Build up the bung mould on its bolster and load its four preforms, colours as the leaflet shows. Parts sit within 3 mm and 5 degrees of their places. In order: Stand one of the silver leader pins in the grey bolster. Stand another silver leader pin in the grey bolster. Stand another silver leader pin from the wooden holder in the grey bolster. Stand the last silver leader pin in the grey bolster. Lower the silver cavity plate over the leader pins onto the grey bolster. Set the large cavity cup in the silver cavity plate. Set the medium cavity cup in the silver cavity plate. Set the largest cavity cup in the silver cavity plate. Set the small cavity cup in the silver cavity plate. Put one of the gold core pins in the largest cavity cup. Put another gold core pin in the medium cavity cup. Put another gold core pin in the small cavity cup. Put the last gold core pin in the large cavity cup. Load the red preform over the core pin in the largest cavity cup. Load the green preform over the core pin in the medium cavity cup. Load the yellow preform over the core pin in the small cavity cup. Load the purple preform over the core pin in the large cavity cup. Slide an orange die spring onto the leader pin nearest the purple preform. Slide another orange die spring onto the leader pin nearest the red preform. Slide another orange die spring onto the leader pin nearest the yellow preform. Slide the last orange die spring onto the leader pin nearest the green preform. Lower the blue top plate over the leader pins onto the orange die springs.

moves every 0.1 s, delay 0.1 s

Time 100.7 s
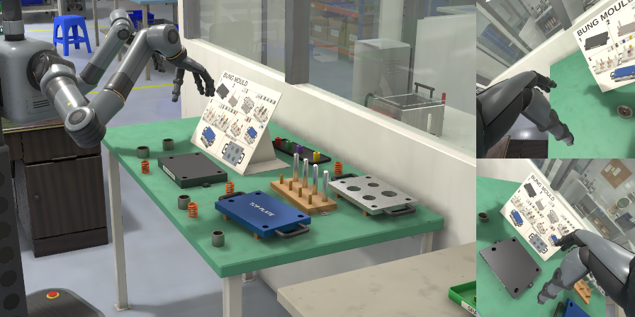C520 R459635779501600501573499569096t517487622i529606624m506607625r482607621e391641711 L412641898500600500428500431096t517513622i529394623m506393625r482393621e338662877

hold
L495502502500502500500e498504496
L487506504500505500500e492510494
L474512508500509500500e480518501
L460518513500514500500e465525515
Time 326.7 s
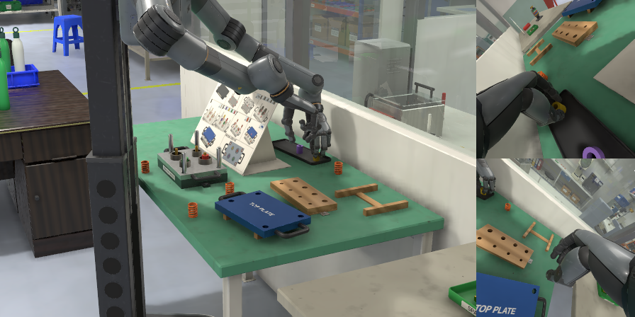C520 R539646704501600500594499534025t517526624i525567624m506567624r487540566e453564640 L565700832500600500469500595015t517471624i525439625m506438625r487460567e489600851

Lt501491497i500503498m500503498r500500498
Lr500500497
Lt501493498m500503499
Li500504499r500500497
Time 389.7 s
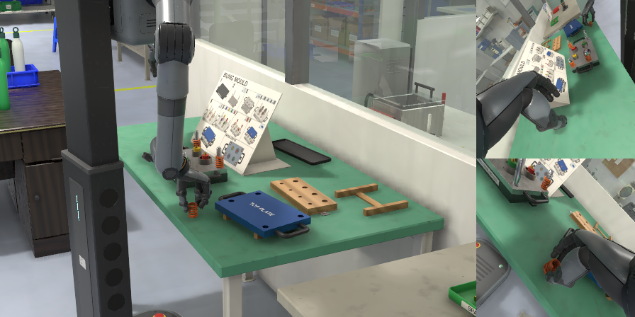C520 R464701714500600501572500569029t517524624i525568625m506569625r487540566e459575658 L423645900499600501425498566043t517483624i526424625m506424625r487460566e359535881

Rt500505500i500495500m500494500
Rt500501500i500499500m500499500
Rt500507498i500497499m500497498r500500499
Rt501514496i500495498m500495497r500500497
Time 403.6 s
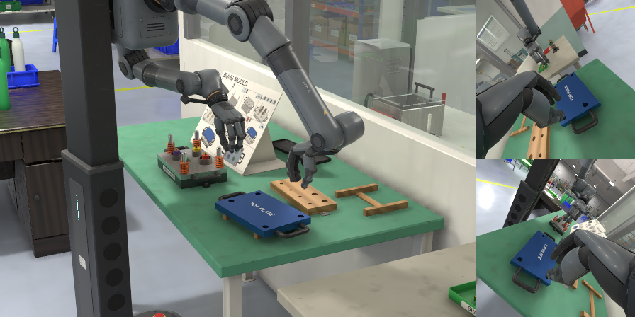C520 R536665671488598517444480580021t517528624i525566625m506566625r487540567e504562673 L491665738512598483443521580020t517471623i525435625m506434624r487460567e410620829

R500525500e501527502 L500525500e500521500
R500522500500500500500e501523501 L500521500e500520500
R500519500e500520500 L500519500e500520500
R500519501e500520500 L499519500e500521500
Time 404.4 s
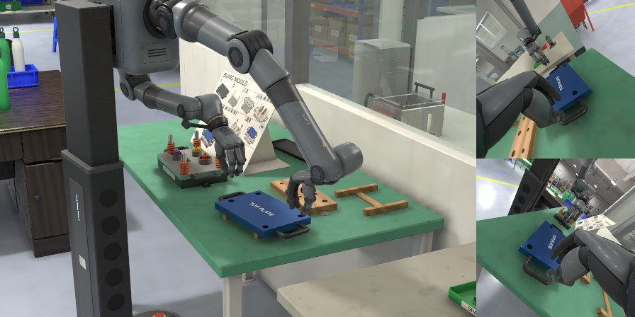C520 R536686671488598517444480580021t517528624i525566625m506566625r487540567e504584673 L491685738512598483443521580020t517471623i525435625m506434624r487460567e410641829

R499519500e500519500 L500519500e500521500
R500515500e500515499 L500516500e500521501
R500508501e500509499 L500509500e500514501
Le500506501
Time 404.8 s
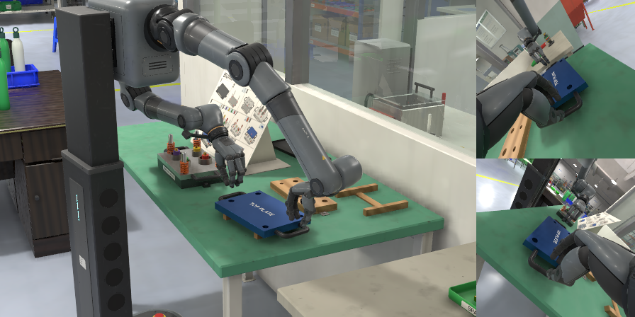C520 R536692671488598517444479580021t517528624i525566625m506566625r487540567e504590673 L491692738512598483443521580020t517471623i525435625m506434624r487460567e410647829

hold
R499501500
hold
hold
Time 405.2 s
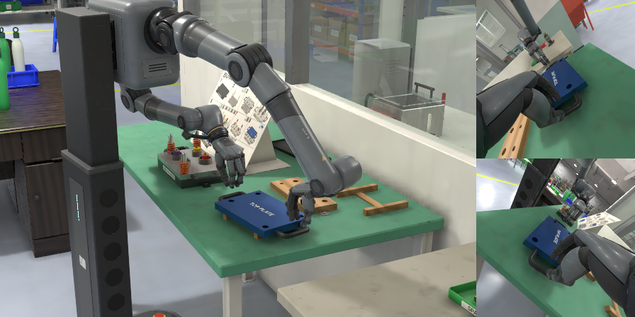C520 R536692671488598517444480580021t517528624i525566625m506566625r487540567e504590673 L491692738512598483443521580020t517471623i525435625m506434624r487460567e410649829

R499502499 L499502500
R498504499 L498504499500501500500
R497507498501499501500 L497508499
R496509497 L497511498500501500500
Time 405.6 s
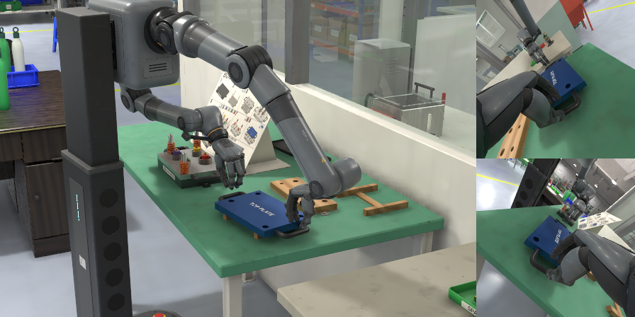C520 R536693671488598517444479580021t517528624i525566625m506566625r487540567e503591673 L490693738512598483444521580020t517471623i525435625m506434624r487460567e410649829

R497512498 L498512498500501500500
R499512499 L499512499
R500512500 L500513500
R500511500 L500512500
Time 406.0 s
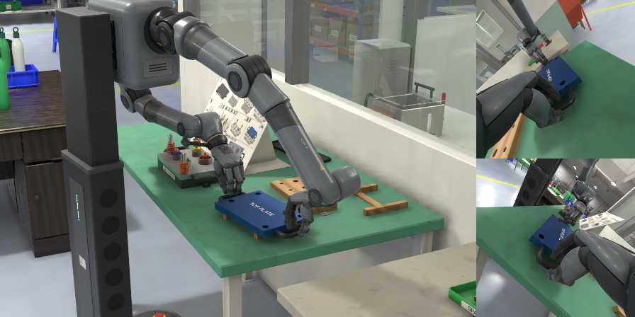C520 R535698670487598518444478580021t517528624i525566625m506566625r487540567e503597674 L490698737512598483445521581020t517471623i525435625m506434624r487460567e410649828

R500509500 L500509501
R500505500 L500505501
hold
L499501500
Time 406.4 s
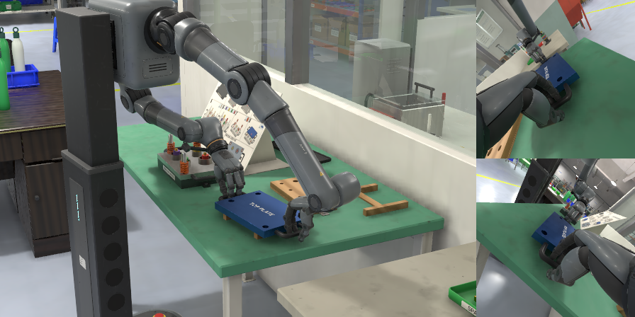C520 R535701670487598518444478580021t517528624i525566625m506565625r487540567e503603676 L490701737512598483445521581020t517471623i525435625m506434624r487460567e410649828

hold
Rm500501500
Rt500503500i500498500m500497500 Lt500499500i500502500m500502500
Rt500505500i500496500m500495500 Lt500497500i500505500m500504500
Rt500505500i500495500m500495500 Lm500504500
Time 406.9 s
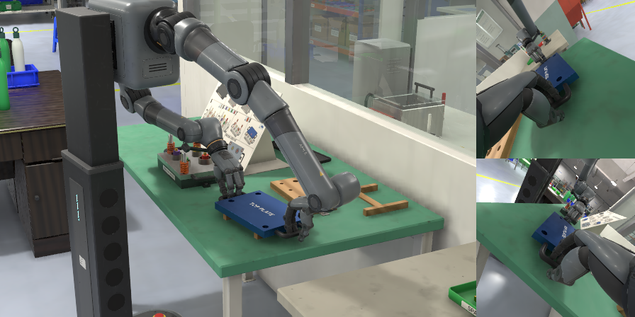C520 R535701670487598518444478580016t517530624i525564625m506562625r487540567e503603676 L490702737512598483445521581018t517471623i525437625m506436624r487460567e409649827

R500500500t500505500i500495500m500495500 Lt500497500i500505500m500504500
Rt500505500i500495500m500495500 Lt500497501i500499500m500499500
Rt500505500i500495500m500499500 Li500499500m500499500
Rt500505498i500497499m500496498r500500499 Lt500496500
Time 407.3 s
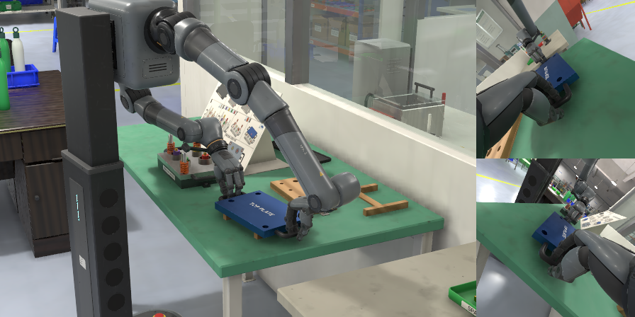C520 R535701670487598518444478580009t517534624i525559625m506559626r487540567e503603676 L490702737512598483445521581014t517467624i525438625m506437625r487460567e409649827

Rt502517493i499492496m500491495r500500497 Lt500494500
Rt504528487i499487494m500485492
Rt504530486i499485494m500485492r500500497 Lt500495500
Rr500500497 L500499500t500494498i500505499m500503499
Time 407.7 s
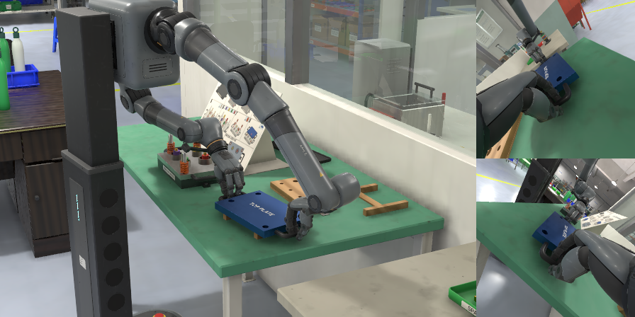C520 R535702670487598517443478580005t517537623i524558624m506558624r487540565e503603676 L490702737512598483445521581010t517463624i525437625m506436625r487460567e409649827

Rr500500497 Lt502483493i499511497m500509497r500500498
Rr500500497 Lt504472486i499516494m500514494r500500497
Rr500500497 Lt504470485i499516494m500514494
L500498500500500500500t504470485i499516494m500514494r500500497
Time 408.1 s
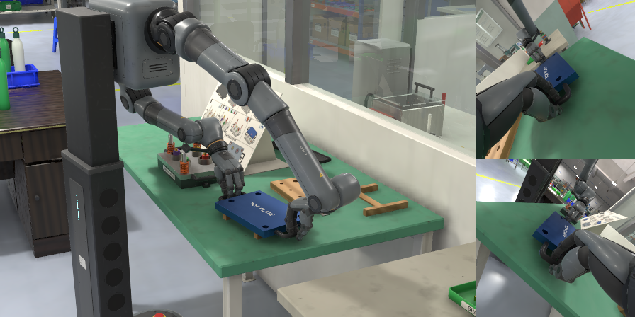C520 R535702670487598518444478580004t517537623i524558624m506558624r487540561e503603676 L490702737512598483445520581005t517461623i525440624m506439624r487460564e409649827

Rr500501497 Lr500500497
hold
Lr500500497
Rr500501499
hold
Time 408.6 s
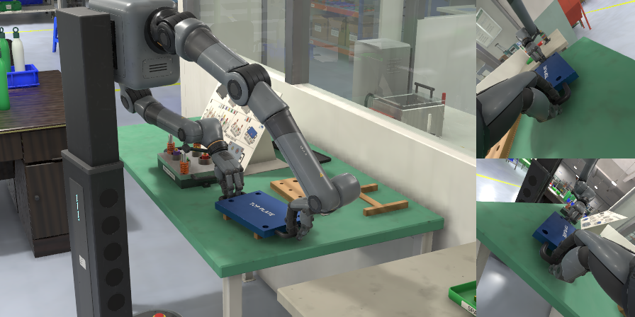C520 R535702670487598518443478580004t517537623i524558624m506558624r487541557e503603676 L490702737511598484445520581004t516460623i525440624m506440624r487460560e410649827

Lr500499498
hold
hold
Lt505471485r500499499
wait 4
R500496501
R500495501
